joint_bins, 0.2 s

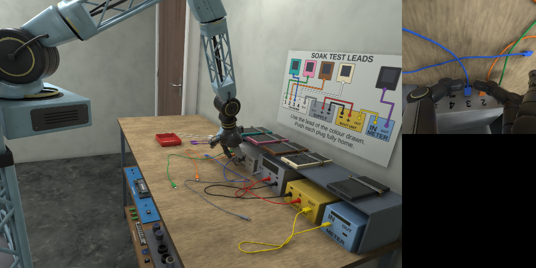R joints 35 54 14 106 -2 4 -96, 728 -249 36, 34 3 -94, 32 93 15, 16, tips 0 -21 158, 30 124 157, 0 19 160, -30 124 158. Torso joints 621. Base. Camera -139 -821 489, 71 63 -32, 68 -73 7

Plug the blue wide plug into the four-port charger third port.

128 129 128 128 128 127 128 11 128 131 128 128 128 128 128 126 128 128 128 128 128 128 128 128
